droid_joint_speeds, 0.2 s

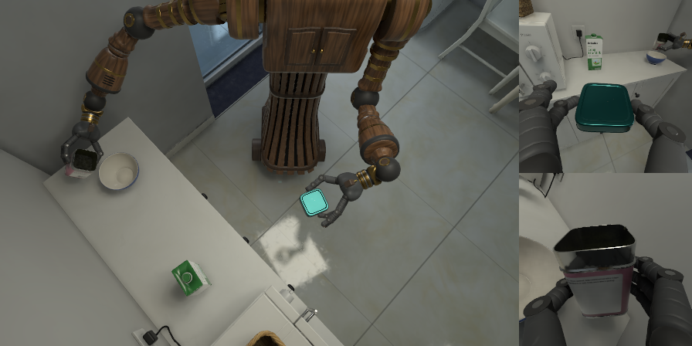R joints -30 66 51 33 45 91, 417 -814 134, 98 -14 -15, 0 -75 67, 68, tips 0 -49 145, 23 36 147, 0 37 147, -23 37 147. L joints 10 -4 106 -121 82 -148, 568 14 215, 35 -87 -35, -93 -37 0, 74, tips 0 46 145, 23 -77 145, 0 -46 146, -23 -77 145. Torso joints 808. Camera 828 -159 1249, -32 -1 -95, -2 100 0

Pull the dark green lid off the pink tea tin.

[-0.01, 0.00, 0.00, 0.01, 0.00, -0.01, 0.58, 0.000, 0.000, 0.000, 0.000, 0.000, 0.000, 0.000, 0.000, 0.000, 0.000, 0.000, 0.000, 0.00, 0.00, 0.00, 0.00, 0.00, 0.00, 0.53, 0.000, 0.000, 0.000, 0.000, 0.000, 0.000, 0.000, 0.000, 0.000, 0.000, 0.000, 0.000, 0.000]
